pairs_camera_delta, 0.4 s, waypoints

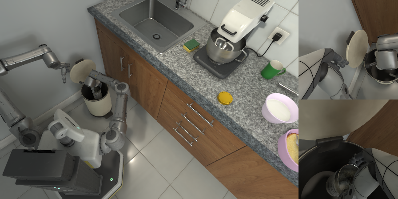R -504 -93 1674, -16 63 76, 25 -71 65, 71, tips 12 10 134, 25 95 135, 7 98 135, -11 93 132. L -604 -172 1302, -3 69 72, 19 71 -68, 104, tips 9 10 133, 25 -112 135, 6 -113 135, -11 -113 132. Camera 1744, 8 -50 -86

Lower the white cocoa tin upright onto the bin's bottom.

R: position x=-7 y=+56 z=+90 rotation rx=+0.0 ry=-0.1 rz=+0.0 grip=-15 thumb thumb_x=+0 thumb_y=+26 thumb_z=-4 index index_x=-1 index_y=-17 index_z=-1 middle middle_x=+0 middle_y=-8 middle_z=+0 ring ring_x=+0 ring_y=-3 ring_z=+0 | L: position x=+0 y=+0 z=+0 rotation rx=+0.0 ry=-0.1 rz=+0.1 thumb thumb_x=+0 thumb_y=+0 thumb_z=+0
